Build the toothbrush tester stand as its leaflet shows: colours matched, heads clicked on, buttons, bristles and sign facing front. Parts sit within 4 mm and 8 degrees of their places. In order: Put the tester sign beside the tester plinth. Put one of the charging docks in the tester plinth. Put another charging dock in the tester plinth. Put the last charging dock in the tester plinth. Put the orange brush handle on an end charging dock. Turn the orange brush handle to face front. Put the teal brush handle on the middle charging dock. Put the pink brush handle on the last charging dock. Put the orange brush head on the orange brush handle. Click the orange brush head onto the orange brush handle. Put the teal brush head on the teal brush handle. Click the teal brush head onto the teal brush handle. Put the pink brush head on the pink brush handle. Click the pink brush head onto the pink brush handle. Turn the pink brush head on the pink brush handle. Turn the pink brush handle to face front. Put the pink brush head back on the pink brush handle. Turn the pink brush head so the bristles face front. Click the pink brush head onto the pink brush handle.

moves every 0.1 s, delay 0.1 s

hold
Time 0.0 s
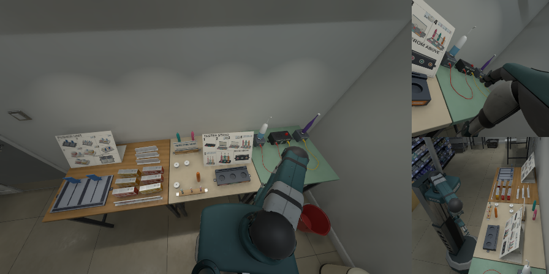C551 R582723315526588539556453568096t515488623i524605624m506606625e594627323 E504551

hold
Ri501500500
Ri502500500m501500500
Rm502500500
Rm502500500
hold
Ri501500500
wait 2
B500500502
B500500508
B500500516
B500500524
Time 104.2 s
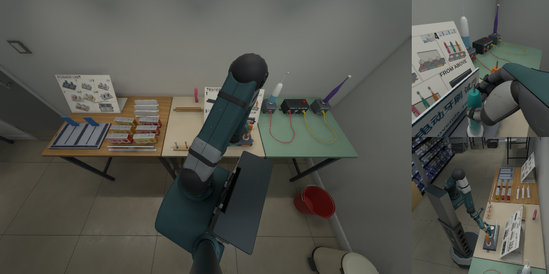C557 R550678382484578561597501524021t516526624i524562626m507562625e526552332 E436557

R500499501496498499500
R500499502493495498500t501510498i499495499m499494498
R499498502490492497500t501509498m499495498
R499498502487489495500t501508498i499496498
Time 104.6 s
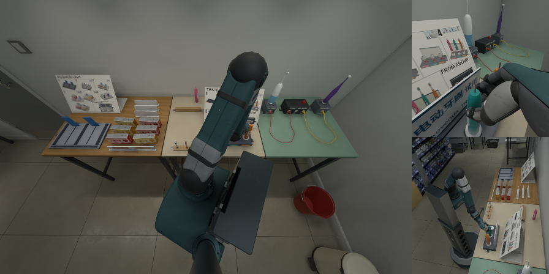C557 R550678382482582554596501529021t516526624i524562626m506562625e525550331 E436557

R500499502486487494500t500507499i499496499m500496499
R500499502487487494500
R499498502488486494500t500507499m500497499
R498499503489486494500i499497499
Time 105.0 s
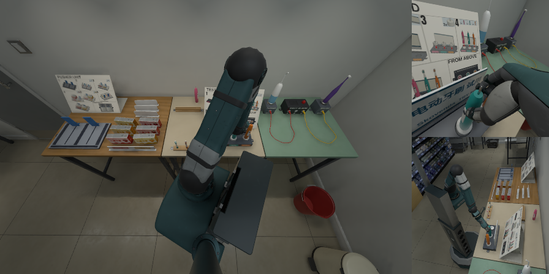C557 R550678382482592534588501547021t516525625i524562626m506561625e522546328 E436557

R498499503490486493500t500506499
R499499502491485493500m500498499
R499500502491485493500
R498499502492484492500
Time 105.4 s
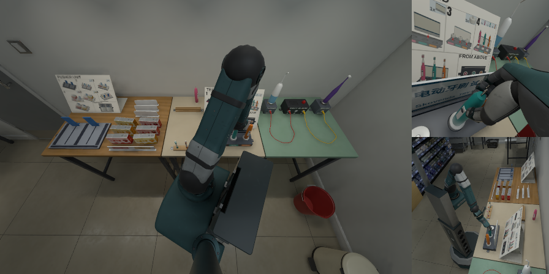C557 R550678383486598515576500565021t516525625i524562626m506561625e520545327 E436557

R498499502493484492500
R498500502493484492500
R498500502494484491500
R497500501494484491500
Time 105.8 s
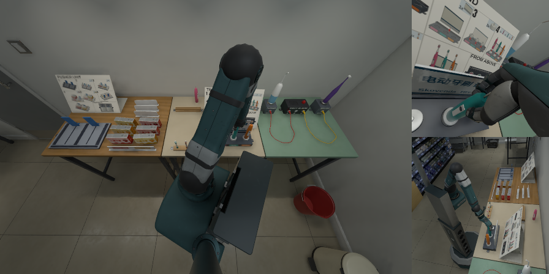C557 R549678383497600502558500582021t516525625i524562626m506561625e519544327 E436557

R497500501495485491500
R497500501495485491500
R497501501496484490500
R497501501496484489500
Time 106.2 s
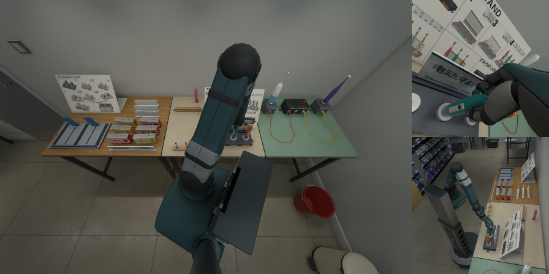C557 R549678383512599495537500593021t516525625i524562626m506561625e517544328 E436557

R498501500497485489500
R498501499498485489500t499506499
R497501499498485489500
R497501499498486488500
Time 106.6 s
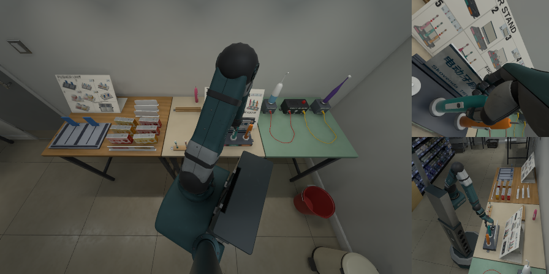C557 R549678383530595496514500599021t516525625i524562626m506561625e516544329 E436557

R497501499499486487500
R497502499500486487500
R498502499501487486500
R498502498502488486500
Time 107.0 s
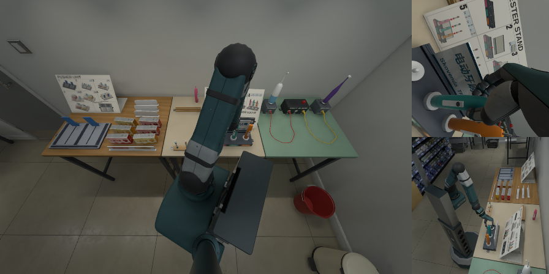C557 R548678383549587503493500600022t515525625i524562626m506561625e516545330 E436557

R498502498502488485500
R498503498503489485500i500497499
R498503498504490484500
R498503498504491484500
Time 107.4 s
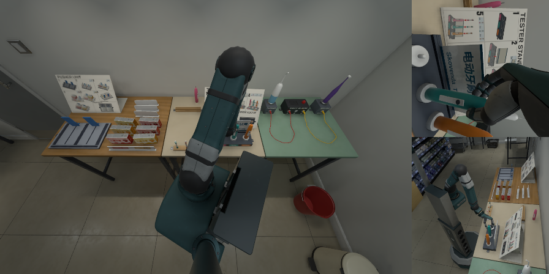C557 R548678383565574517475500597022t515525625i524562625m506561625e517549334 E436557

R499503498505492485500
R499503498505493486500
R499502499504495489500
R500502499503497492500
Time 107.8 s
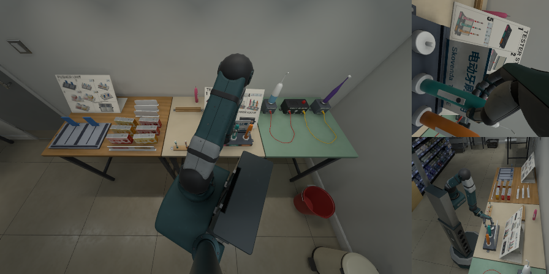C557 R547678382577556529464501593023t515525625i524563625m506562626e519556341 E436557

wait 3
Rt500503499i500498499m500498499
Rt501500500i500499500m500499500
Rt500498500i500502500m500502500
Rt500496500i500505500m500505500
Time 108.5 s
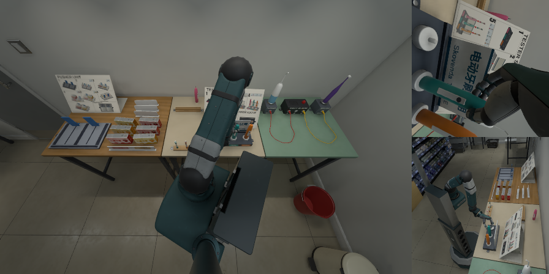C557 R547678382579552532463501593024t515524625i524563625m506562626e520559343 E436557

Rt500491500i500513500m500514500
Ri500513500m500514500
Rt500496500i500509500m500509500
Rt500500499i500503500
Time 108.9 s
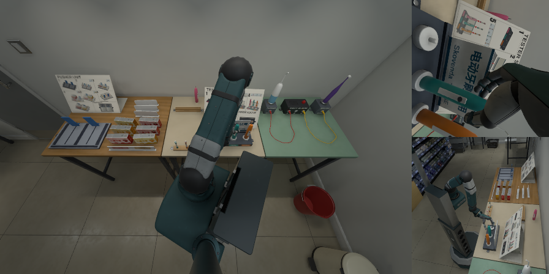C557 R547679382579552532463501593045t515516625i524575625m506575626e520559343 E436557

Rt500502500
hold
R500500501500500501500
R500499501498502504500
R501498501497504508500
R501498500496505512500
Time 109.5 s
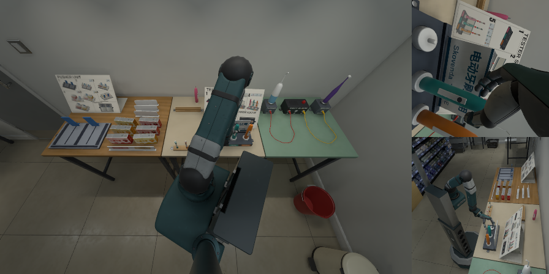C557 R547679383578554530463501593044t515517625i524577625m506576626e520558342 E436557

R501498501495507514500
R501497501495508514500
R501497501496508514500
R502498501497509514500
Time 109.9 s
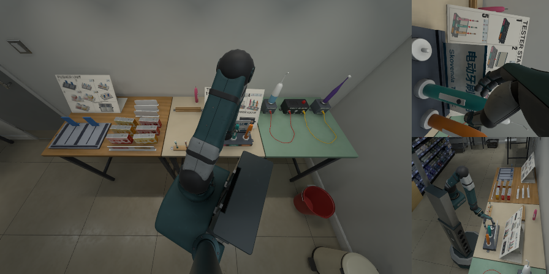C557 R548678383568570519473501596044t515517625i524577625m506576626e518551336 E436557

R502498501497510514500
R502498501498511514500
R502498501498511513500
R501499501499511512500
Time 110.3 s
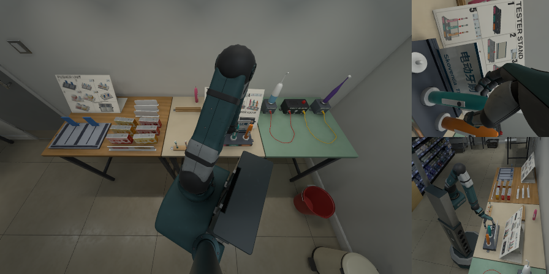C557 R548678383554584507488500599044t515517625i524577625m506576626e516546331 E436557

R501499501500511511500
R502499500500510510500
R502499500500509508500
R501499501500507506500
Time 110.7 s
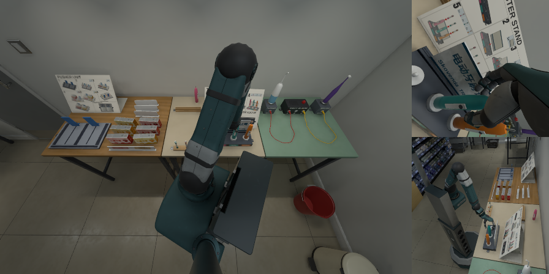C557 R548678382539592498504500600044t515517625i524577625m506576626e516545329 E436557

R501499500500504504500
hold
R500500500
hold
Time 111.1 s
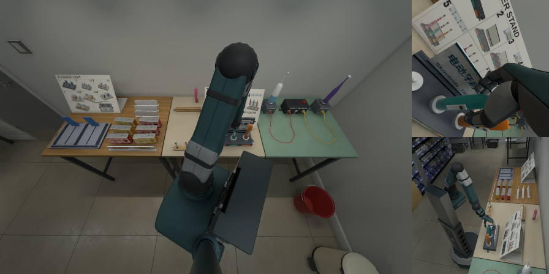C557 R548678382533594496511501599044t515517625i524577625m506576626e516544329 E436557

hold
Rt500506500i500495500m500494500
hold
Ri500495500m500494500
Rt500505500i500495500m501494500
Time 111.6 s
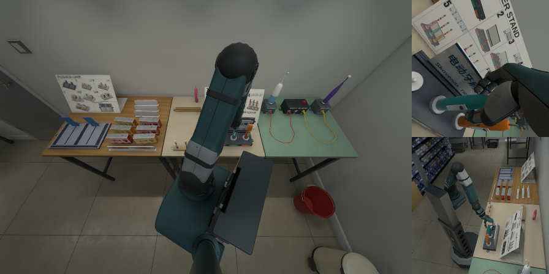C557 R548678382533594496511501599035t515522625i524572625m506571626e516544329 E436557

Rt500505500i500495500m501494500
Rt500505500i500495500m500494500
Rt500506500i500494500m500494500
Rt500506500i500495500m500498500
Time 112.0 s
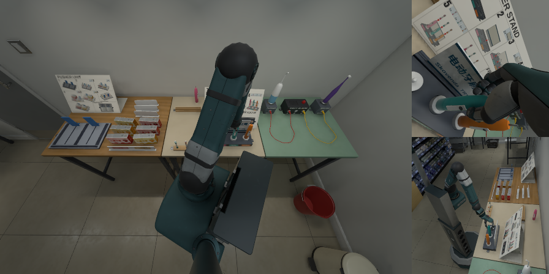C557 R548678382533594496511501599024t515527625i524567625m507565626e516544329 E436557

Rt500500499i499494500m500499499
Rt500505498i499498499m500496498
Rt500508498i499497499m500494498
Rt501508498i500499499m500496499
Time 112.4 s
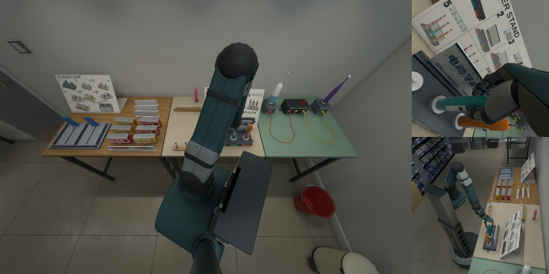C557 R548678382533594496511501599022t515527625i524564626m507564626e516544329 E436557

hold
Rt500506499
hold
hold
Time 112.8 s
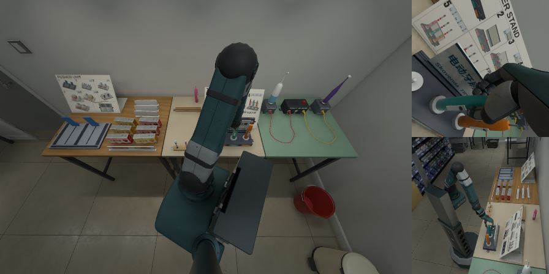C557 R548678382533594496511500599022t515528625i524564625m507564626e516544329 E436557

R499500499500497497500
R499500499500494495500
R498500499500492492500
R498501499500489489500t500507499
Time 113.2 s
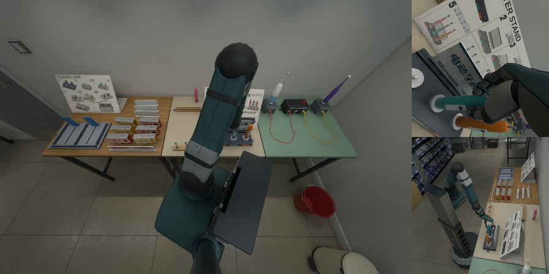C557 R548678382538592498505500600022t515527625i524564625m507564626e516544329 E436557

R498501498501488488500
R497501498501489487500m499495498
R498502498502489487500t500507498i499497499
R498502498502490487500
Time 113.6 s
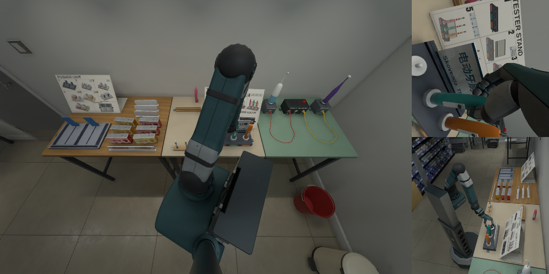C557 R548678382554584507487500599022t515528625i524564625m506564626e516546331 E436557

R498501499502491487500
R499501499502492488500
R500501499502494491500
R500501499502497494500
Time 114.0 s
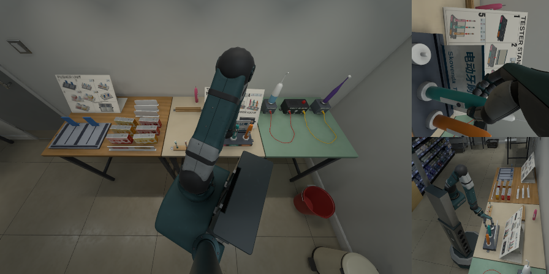C557 R547678382567572518474500597022t515528625i524564625m506564626e517549335 E436557

hold
R500500499500499499500
hold
hold
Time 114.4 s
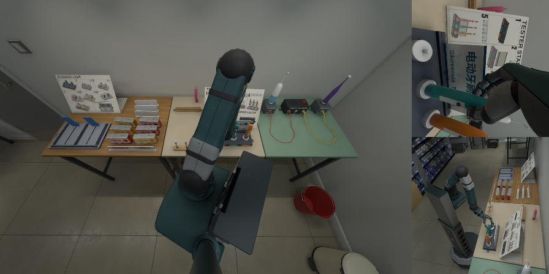C557 R547678382569569520472500596022t515527625i524564625m506564626e518551336 E436557

Rt500506499i500498500m500497499
Rt500502500i500499500m500499500
Rt500499500i500501500m500501500
Rt500497500i500503500m500503500
Rt500495500i500505500m500505500
Rt500489499i500513500m500513499
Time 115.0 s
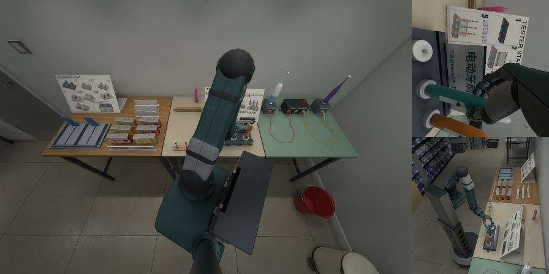C557 R547678382569569520472500596025t515526625i524566625m506566626e518551336 E436557

Rt500492499i500509500m500510499
hold
Rt500499500m500501500
hold
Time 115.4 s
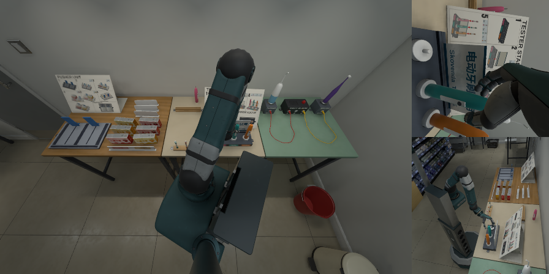C557 R547678382569569520472500596045t515517624i524576625m506577625e518551336 E436557

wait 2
R500489500
R500476500
R500467500
R499463501
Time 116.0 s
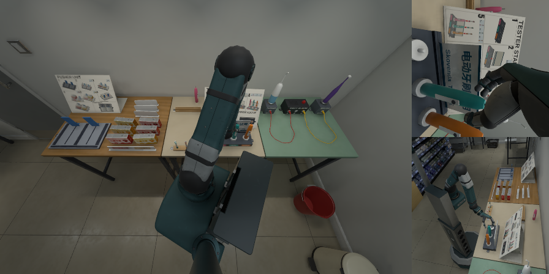C557 R547673382569569520472500596045t515517624i524576625m506576626e515547332 E436557

R497464506500500502500
R494466512499499503500t500497500i500503500m500503500
R488468522498498505500
R482471531498498508500
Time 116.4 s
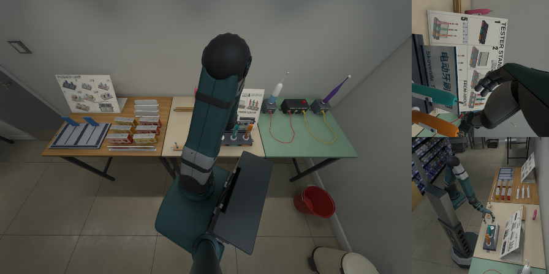C557 R546658384568571520471500596045t515517624i524577625m506577626e507535318 E436557

R478474538497498510500t500499500
R475476542497498510500
R474478544497499510500
R473479545497499510500
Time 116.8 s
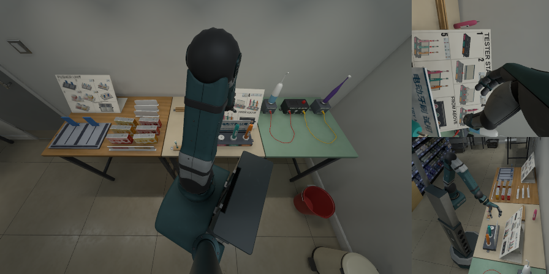C557 R537646400557580519468500595050t515514624i524579625m506579626e501532313 E436557

R472479545497500509500
R472479544498500509500
R473480541498501508500
R476483537498501507500
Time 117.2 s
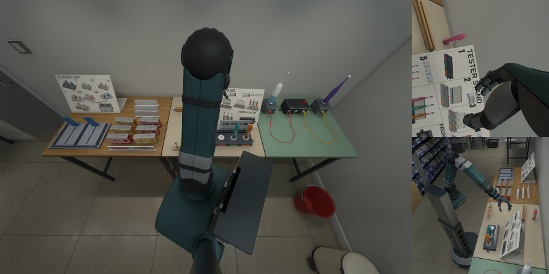C557 R526637419545588515468500595050t515514624i524579625m506579626e498534318 E436557

R481486529499501505500
R487491520500501504500
R492495510
hold
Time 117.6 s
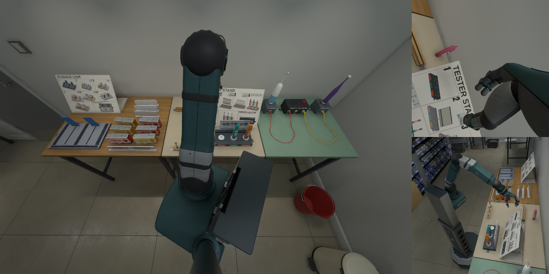C557 R518631432537592512470500595050t515514624i524579625m506579626e497537324 E436557

R499500500500500500500
hold
hold
B502500500
B510500500
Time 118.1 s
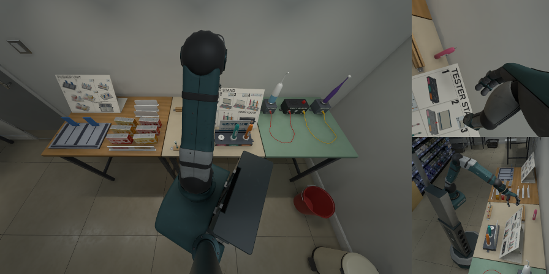C557 R517631433537592512470500595050t515514624i524579625m506579626e497537324 E436557

B521500500
B527500500
B522500500
hold
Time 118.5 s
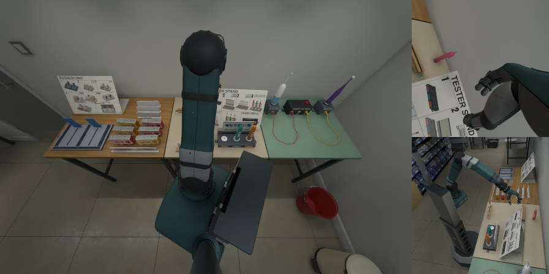C557 R517631433537592512470500595050t515514624i524579625m506579626e497537324 E436557

hold
hold
hold
hold
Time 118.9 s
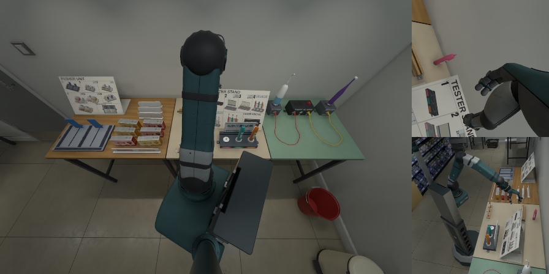C557 R517631433537592512470499595050t515514624i524579625m506579626e496537325 E436557

hold
hold
hold
hold
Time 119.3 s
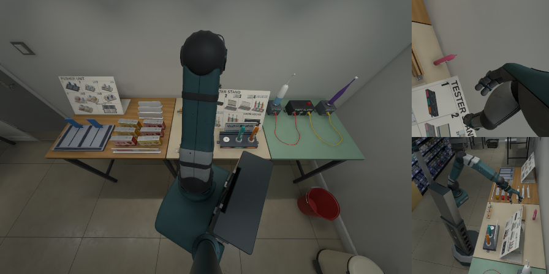C557 R517631433537592512470500595050t515514624i524579625m506579626e497537325 E436557

R494504509500499500500
R489509518500497500500
R482514529500496500500
R477517537500495500500
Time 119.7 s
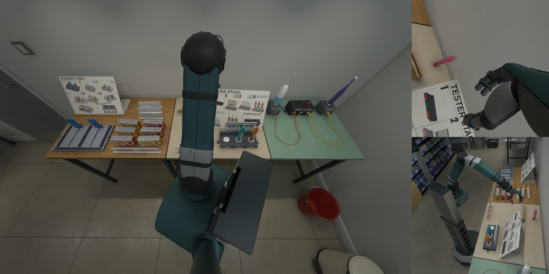C557 R515633437537592513468500595050t515514624i524579625m506579626e496539328 E436557

R475518540500495500500
R474519540501495500500
R473520540501495500500
R473520539501495500500
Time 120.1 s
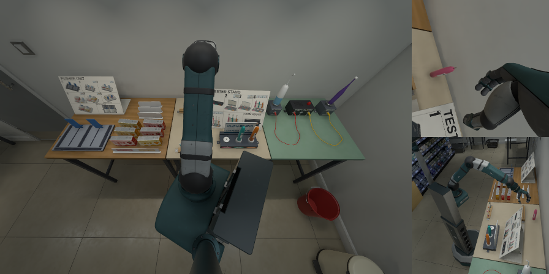C557 R505640453536592515461500592050t515514624i524579625m506579626e494550342 E436557

R474522539501496500500
R474525538501496500500
R475529536501496500500
R478532533501497500500
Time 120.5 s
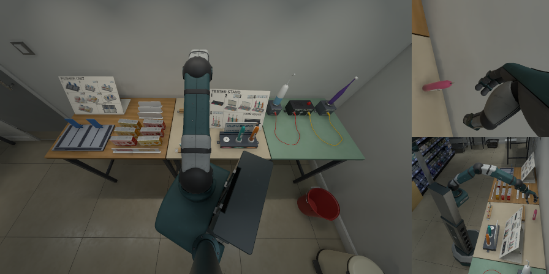C557 R494650471535592517455501589050t515514624i524579625m506579626e491567356 E436557

R483534526501497500500
R487534518
R492529510
R496521504
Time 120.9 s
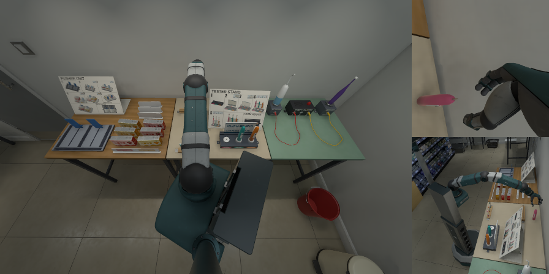C557 R486665482534592518452501588050t515514624i524579625m506579626e488588365 E436557

R499510501
hold
R500500500
hold
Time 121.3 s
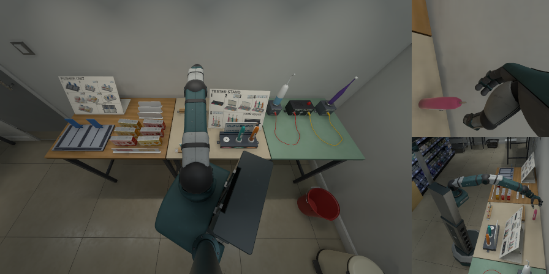C557 R486671483534592519452500588050t515514624i524579625m506579626e487593366 E436557

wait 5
R501508499
R501517499
R500522499
R500524500
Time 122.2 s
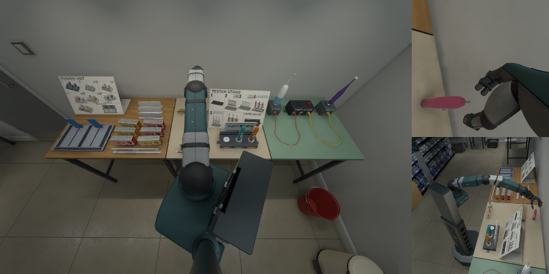C557 R486674483534592519452500588050t515514624i524579625m506579626e487595367 E436557

R500524500
R500524499
R500520500
R500516500
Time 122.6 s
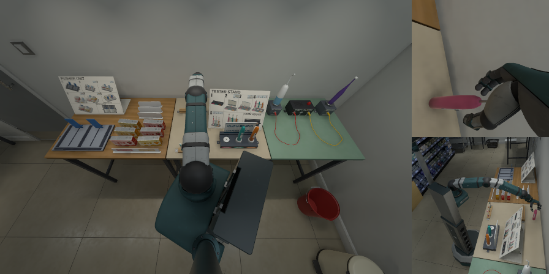C557 R486685483534592519452500588050t515514624i524579625m506579626e487602367 E436557

R500509500
R500503500
hold
hold
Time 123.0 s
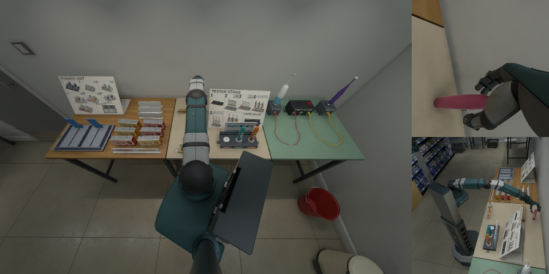C557 R486689483534592519452500588050t515514624i524579625m506579626e487606368 E436557

Rt500505500i500495500m500495500
hold
Rt500505500i500495500m500494500
Rt500504500i500495500m500494500
Rt500504500i500495500m500494500
